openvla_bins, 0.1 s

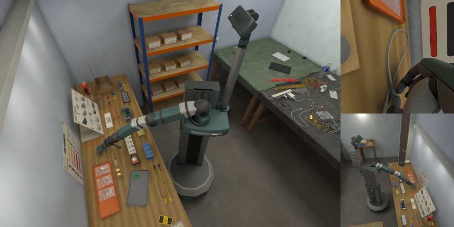R -578 294 1488, -40 19 90, -75 50 -44, 0, tips 18 37 105, 18 60 107, 7 44 68. Base. Camera 1311, 0 -67 -75

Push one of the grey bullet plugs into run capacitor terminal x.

127 128 129 130 126 128 1 128 128 128 128 128 128 128 128 128 128 128 128
